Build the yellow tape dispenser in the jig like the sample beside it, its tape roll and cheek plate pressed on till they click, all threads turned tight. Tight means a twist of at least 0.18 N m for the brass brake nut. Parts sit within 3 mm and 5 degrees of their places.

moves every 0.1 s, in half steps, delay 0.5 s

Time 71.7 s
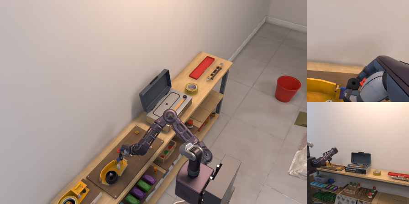C546 R436876492455588484450490586008t518524604i518552606m506538552r492536547l482535542e514819523

R501488496
R501480496
R500482498
R500492498
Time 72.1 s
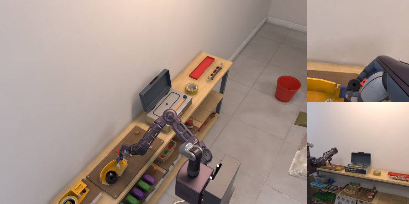C546 R436875492455588484450490586009t516524604i513552605m506538552r492536547l482535542e514819523

hold
Rt499520493
hold
R501500496
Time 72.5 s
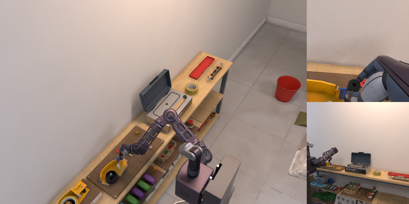C546 R436873492455588484450490586009t516524604i513552605m506538552r492536547l482535542e515818523

R499504496501500496500
R497506496501500494500
R496508498
R498506498500500498500
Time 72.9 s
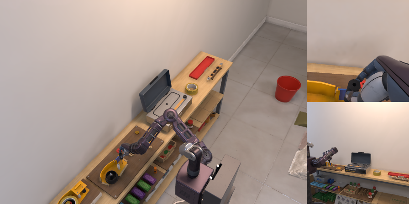C546 R436873492455588484450490586009t515524604i513552605m506538552r492536547l482535542e515817523

R500506498500500498500
R500506498
R500508498
R500508498
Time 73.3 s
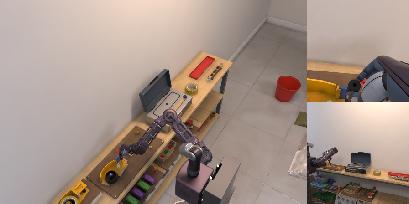C546 R436874492457589484450491586009t515524604i513552605m506538552r492536547l482535542e514818522

R500510498t499520493
R500510498
R501512496
R500512498
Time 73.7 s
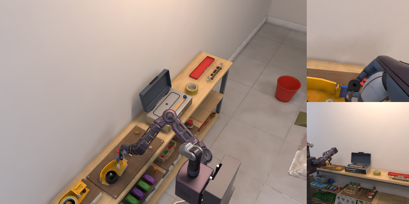C546 R435875492458589484450492586009t515524604i513552605m506538552r492536547l482535542e514819522

R500512498
R500510498
R500510498
R500512498
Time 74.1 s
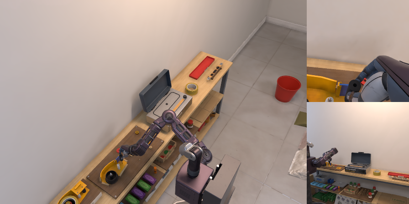C546 R436878491458589484450492586009t513524604i513552605m506538552r492536547l482535542e513820522

R500512498e498498498
R500512498e498498498
R500510498e498504500
R500510498
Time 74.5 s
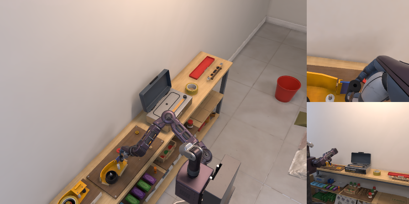C546 R436880491458589484450492586009t512524604i513552605m506538552r492536547l482535542e512822522

R500512498
R502512498
R502512498
R500510498
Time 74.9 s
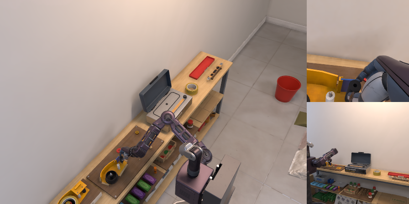C546 R435883491458589484450492586008t512524604i513552605m506538552r492536547l482535542e512822522

R500510498
R500512498
R500512498
R500512498
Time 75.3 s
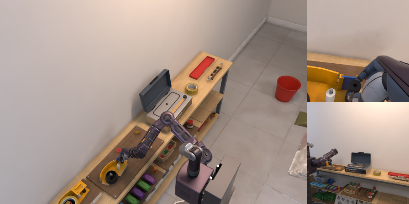C546 R436885491458589484450492586008t512524604i513552605m506538552r492536547l482535542e511824522

R500510498t503520493
R500510498
R500508498
hold
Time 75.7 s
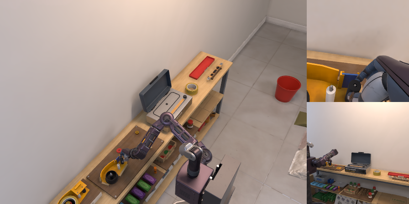C546 R436888492458589484450492586008t512524604i513552605m506538552r492536547l482535542e510826522

R500502498
hold
hold
Rt500515495i502484494
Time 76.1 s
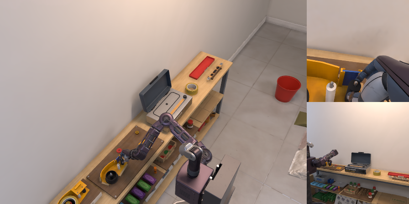C546 R436890492458589484450492586009t513524604i513552605m506538552r492536547l482535542e510827523

Rt500505499i501495499
Rt500499500i500501500
Rt500497500i500503500
Rt500495500i500504500
Rt499493500i500507499m500499504r500498502l500499503
Rt499496500i500506500m500498506r500497503l500499502
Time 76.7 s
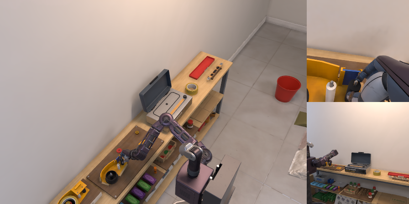C546 R436890492458589484450492586009t514523604i513552605m506538552r492536547l482535542e510827523

Rt499499500m500499507r500498505l501498505
Ri500501500m500500505l500499502
R500498498m500500504r500500503l501498503
R500496498l500499502
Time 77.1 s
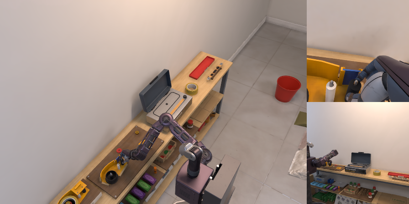C546 R436890492458589484450492586015t514520604i513556606m506538552r492536547l482535542e510827523

R500494498r500500502
R500490498l500500502
R500484498i499501500r500500502
R500474498e506480497
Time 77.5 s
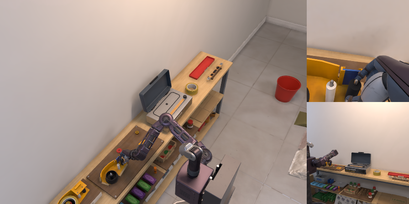C546 R436890492458589484450492586018t513518604i513560605m506537560r492534552l482533547e510827523

R500456498e511468495
R500442498e515464496
R500444498e516468498
R501458496i501500500e512476498
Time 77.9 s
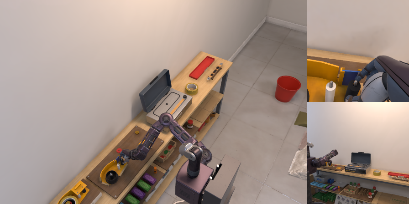C546 R436888492458589484450492586018t513518604i513561605m506536562r492534554l482532549e510826523

R501476496
hold
hold
hold
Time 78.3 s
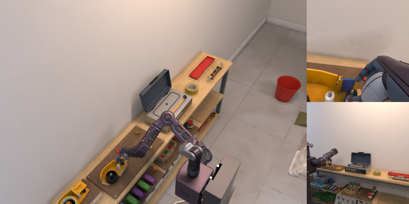C546 R436880492458589484450492586018t513518604i512561605m506536562r492533555l482532550e513820522

R500500498t500499501i499501501
Rt500494501i499508501
Rt500484501i499518501
Rt500477499i500524498
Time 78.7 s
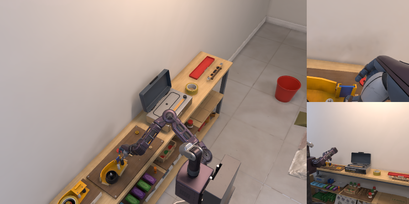C546 R436875491458589484450492586019t513517604i513561605m506536562r492534555l482532550e514818522

Rt500478498i501520497
hold
hold
hold
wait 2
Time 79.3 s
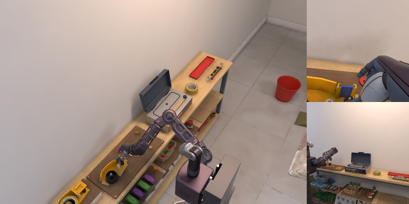C546 R436876492458589484450492586047t512500605i512582606m506536562r492534555l482532550e514818522

R497500506504486499500t500508501i499490499
R494500513508472497500t500511496i500483490
R491502523513456496500t500513493i500483488
R488502529517446494500t500512488i500493492e534506531
R488502531517440494500t500505492i500498495e535502527
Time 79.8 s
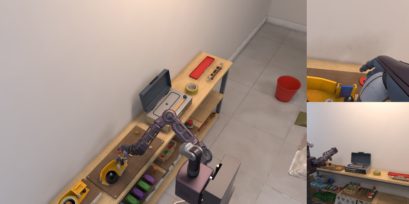C546 R435876492458589484449492586060t512490603i513589604m506536562r492533555l482532550e514818522

R488502531517440494500t500504494e530500520
R488502531517438494500t500502500i501497498
R488502529519438494500t500501499i500500499
R486500528519440494500t499501498
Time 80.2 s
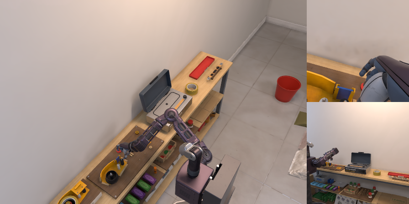C546 R434876497467592481424486564034t513506595i513570594m506536562r492533555l482532550e519820527

R486500528519440494500e498542518
R486502528519440494500t500500498e493570525
R488506529517438494500t501500500
R489504527517438494500
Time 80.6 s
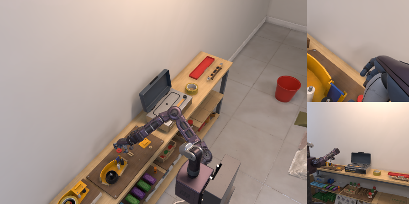C546 R432877502478596480406485530031t513509593i513569591m506536562r492533555l482532550e523820530

R489504523519436494500
R491506521519436494500
R492512519519440494500
R492522519517450496500
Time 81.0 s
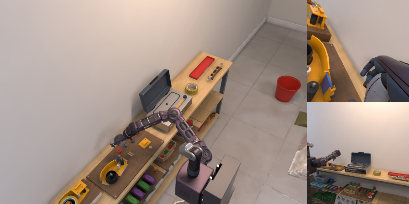C546 R429878510491599486402488482031t513509591i513570591m506536562r492533555l482532550e521831533

R492534519512462498500
R496552516506478499500
R497564508
R500558502e498524500
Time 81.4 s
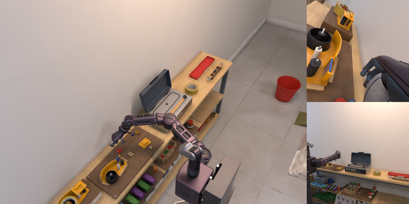C546 R427880515499600496419497442031t513509591i513570591m506536562r492533555l482532550e512840529

R500544498
R500524498
R500510498502500500500
hold
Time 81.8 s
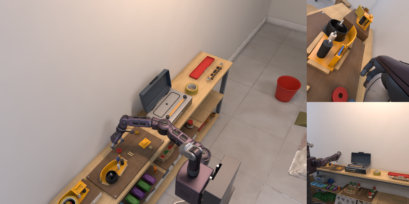C546 R426889518500600499427499431031t513509591i513570591m506536562r492533555l482532550e506847524

hold
hold
hold
hold
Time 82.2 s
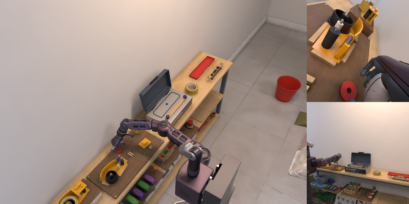C546 R426896518500600500427500432031t513509591i513570591m506536562r492533555l482532550e506850524

R501496496
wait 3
R502506498
R502512498
R502518498
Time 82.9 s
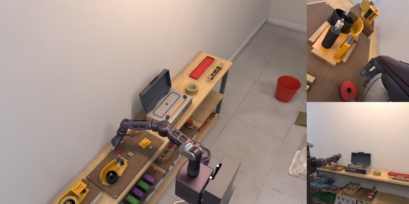C546 R426895518500600500427500432031t513509591i513570591m506536562r492533555l482532550e506849524

R502522498
R502524498
R500520498
R500514498500502500500
R501512496
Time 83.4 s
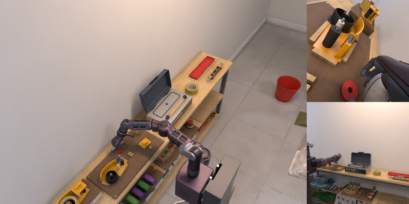C546 R426897518500600500427500432031t513509591i513570591m506536562r492533555l482532550e506851525

R500510498
R500508498t499500500
hold
hold
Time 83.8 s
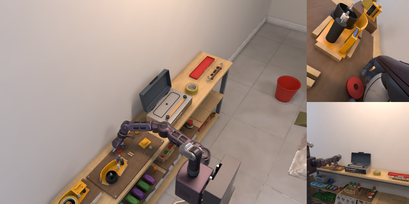C546 R426901519500600500427500432031t513509591i513570591m506536562r492534555l482532550e507853525

Rt501504500i501495501
hold
hold
Rt500506499i500495500
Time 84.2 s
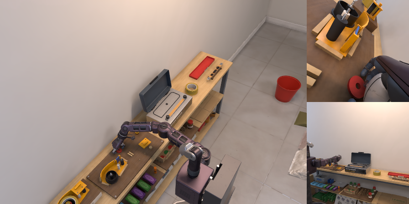C546 R427902518500600500426500432031t513509591i513570591m506536562r492533555l482532550e506854524

Ri500495500
hold
Rt501502500i501496501
Rt500498500i500499500
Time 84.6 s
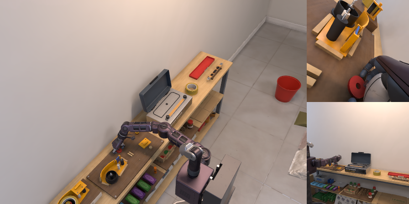C546 R426902518500600500426500432027t513511591i514566591m506536562r492533555l482532550e506854524

Rt500501500i500497500m500500499r500500499l500501499
Rt500504499i501494499m500500497r500500497l501500498
R502502500t500505499
R502498500t501506499i501494499m500500497l501500498
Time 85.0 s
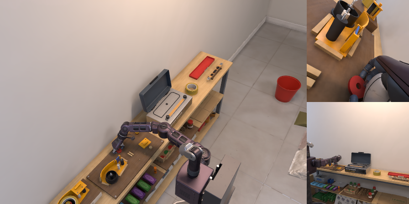C546 R426903518499600500426499432022t513515590i514563591m506536562r492533555l482532550e506854524

R502492498t501507499i501493499m500500497r500500498l501500498
R502486498r500500498
R502464498m500500497r500500498l500500498
R500432498r500500498l500500498
R498408486
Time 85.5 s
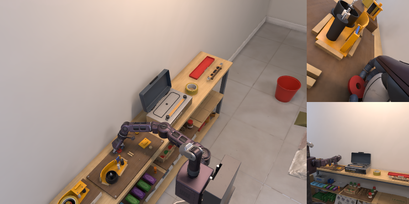C546 R426903518500600500426500432020t513516590i514561590m506536559r492533552l483533548e506854525

R496406465500502500500m500501498r500501498l500501498e501444496
R494430437e501450494
R491462410500502500500
R488484392500502500500
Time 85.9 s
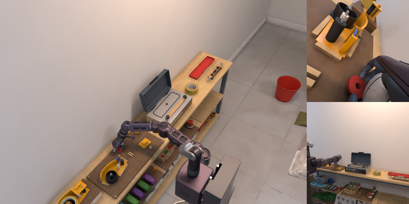C546 R427898519500600500426500432020t513516591i514561591m506536556r492533551l483533546e507850525

R486496387500502500500m500501499r499501499l500501500
R486496387500502500500
R486498385500502500500e475476462
R487496383500504502500
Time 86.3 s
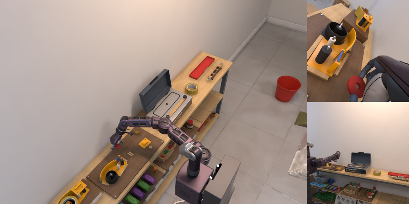C546 R425881507500600500426500433020t513516591i514561591m506537553r492534548l482534543e507840524

R488496386
R490502406500502500500
R493510441
R498512469
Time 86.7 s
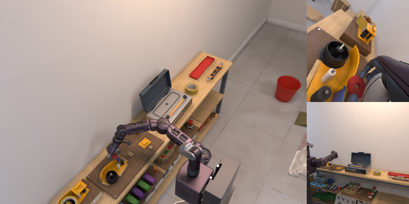C546 R422881485500600501425501434021t513516591i514561591m506538553r491535548l482535543e502837518

hold
hold
hold
R500500498
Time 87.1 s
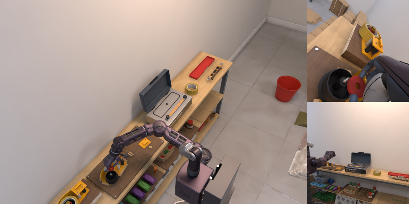C546 R420881466500600501423501436021t514516591i514561591m506538553r491535548l482535543e497834510

hold
R500502498
R500506500
R500508500502500498500
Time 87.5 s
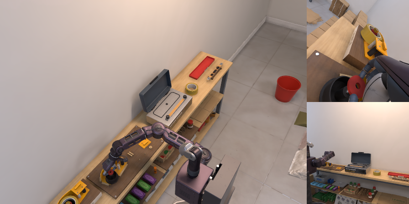C546 R420882465500600501423500436021t514516591i514561591m506538553r491535548l482535543e497835509

R500510500502500496500
R500508498
R500506498
R500504498
R502504498
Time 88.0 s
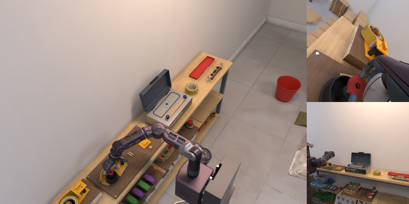C546 R420884465501600501424501436021t514516591i514561591m506538553r491535548l482535543e496835509

R502506498
R500508500
R500510498
R500510498
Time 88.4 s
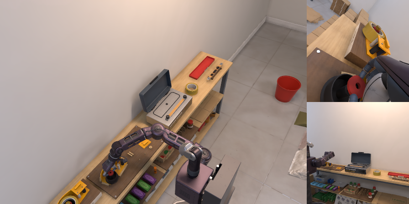C546 R420885465502600501424502436021t514516591i514561591m506538553r491535548l482535543e496836508

R502510498
R500510498
R500510498
R500508498
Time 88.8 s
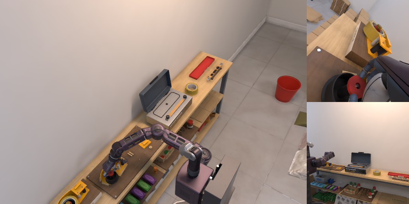C546 R420887465502600501424502436021t514516591i514561591m506538553r491535548l482535543e496837509

R502506498e500498500
R502506498e500492498
Re498496498
hold
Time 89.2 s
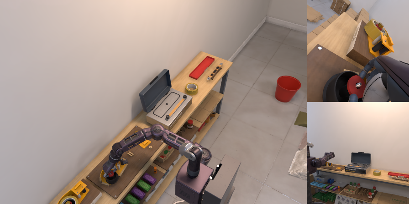C546 R420889465502600501424502436021t514516591i514561591m506538553r491535548l482535543e495839509

hold
Rt500506498i500495499r500501499l500500499
Rt500502500i500498500l500500499
Rt500499500i500501500r500499500l500500501
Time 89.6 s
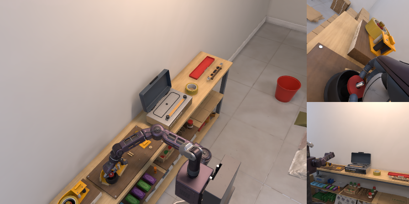C546 R420890465502600502424502436021t514516591i514561591m506538553r491535548l482535543e495838509

Rt500497500i500503500r500499501l500500501
Rt499495500i500504500
hold
Rt500498500m500499503r500500502l500500501
Rm500500505
Ri499501500m500500505r500499505l501498503
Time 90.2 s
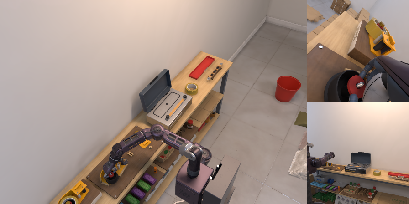C546 R420890465502600502424502436022t513516591i514562591m506538553r491535547l482535543e495838509

Rm500500505r500500503l501499502
Rm500499504r500500502
R500494498m500499504r500500502l500500501
R500486498r500499502l500500501
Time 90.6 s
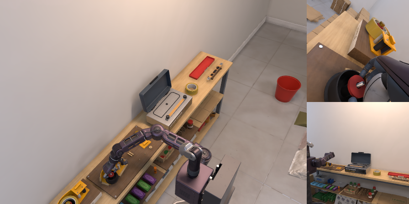C546 R420890465502600502424502436027t513512591i514566591m506538555r491535549l481535544e495838509

R502466496r500500502l500500501
R504448497r500500502l500500501
R529440494l500500501
R560438488500498500500l500500501
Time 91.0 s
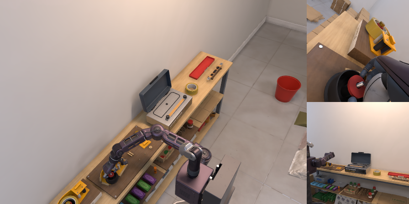C546 R420890465502600502424502436027t513512591i513566591m506537561r492534553l482533547e495838509

R589450483500496500500l500500501e553440545
R607464479500494500500e561440546
R614474478500494500500l501500501e563446542
R616474479498494500500e566450539
